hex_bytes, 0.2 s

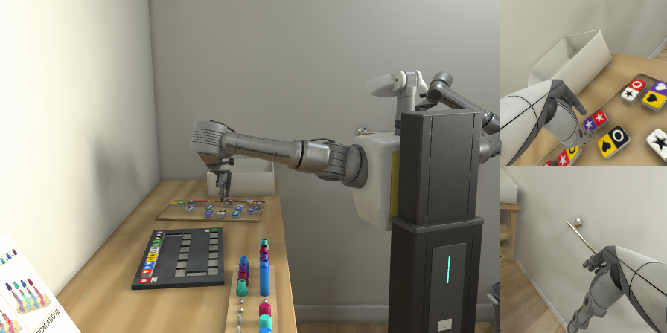R 734 288 2096, 0 100 0, -30 0 95, 104, tips 9 -10 133, 25 112 135, 7 113 135, -11 113 131. L -115 509 1887, 0 100 0, -28 0 -96, 19, tips 15 -26 134, 17 -75 136, 7 -47 80, -11 -44 71. Base. Camera 1349, 0 20 98, 100 2 0

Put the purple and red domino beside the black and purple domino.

8008008008008008000008008008008008008008008008008008008008047FF875800800800CF9800800800800800800800800800800800800800800800
